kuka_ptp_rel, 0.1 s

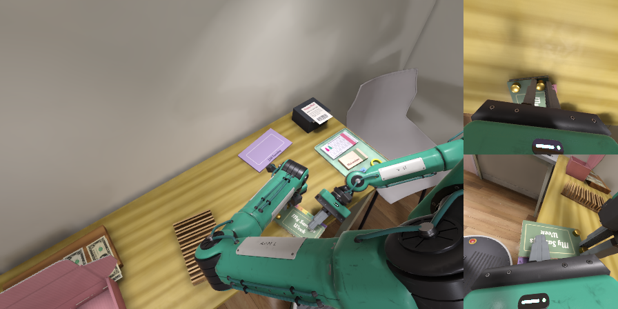R joints 12 26 -66 90 -94 30 -106, 336 63 29, 0 87 -49, 87 24 43, 0. L joints 43 27 -90 92 46 -72 -112, 445 79 29, 1 -1 -100, -8 -100 1, 18. Torso joints 846. Base. Camera 134 478 983, 52 -31 -80, -59 -81 -6

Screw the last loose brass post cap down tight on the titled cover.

L: PTP_REL {A1 1.85, A2 -0.16, A3 -2.50, A4 -0.09, A5 1.38, A6 1.32, A7 -10.32}
L: GRIP(0.3)
